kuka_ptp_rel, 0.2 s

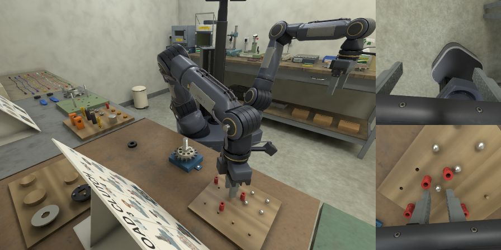R joints -8 42 9 73 -27 73 -63, 557 -130 43, 0 0 -100, 100 -4 0, 24. L joints 2 -14 -15 93 -23 94 8, 272 420 221, 0 0 -100, 48 -88 0, 110. Torso joints 421. Base. Camera 893 -304 464, -86 13 -49, 15 99 -1

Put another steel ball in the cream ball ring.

R: PTP_REL {A1 0.31, A2 0.72, A3 -0.20, A4 0.90, A5 -0.27, A6 -1.63, A7 0.28}
R: GRIP(23.4)
